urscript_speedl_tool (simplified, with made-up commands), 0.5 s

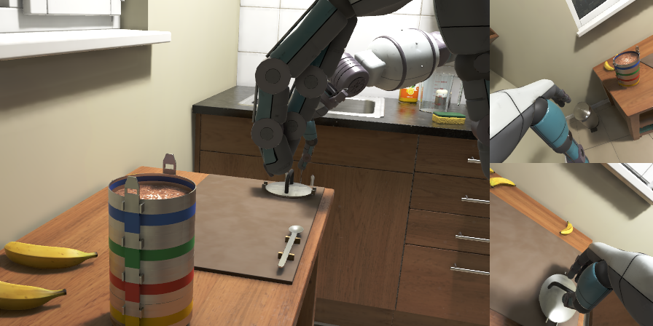R 134 357 1342, 1 100 1, -97 0 24, 34, tips 21 31 153, 30 85 154, 6 85 154. L 99 83 355, 0 100 0, 99 0 -10, 119, tips 22 14 152, 30 -130 154, 6 -130 154. Base. Camera 447, 1 26 96, 100 -5 0

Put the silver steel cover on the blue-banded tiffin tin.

right: speedl(in_tool([0.001, 0.001, 0.047, 0.00, 0.00, 0.00]), a=5)
right: rq_move(209)
right: set_thumb([0.000, 0.014, 0.000])
right: set_index([0.000, -0.017, 0.000])
right: set_middle([0.000, -0.014, -0.001])
left: speedl(in_tool([0.000, 0.000, 0.000, 0.00, 0.00, 0.00]), a=5)
left: rq_move(0)
left: set_thumb([0.000, 0.000, 0.000])
left: set_index([0.000, 0.000, 0.000])
left: set_middle([0.000, 0.000, 0.000])
set_base([0.000, 0.000, 0.000])
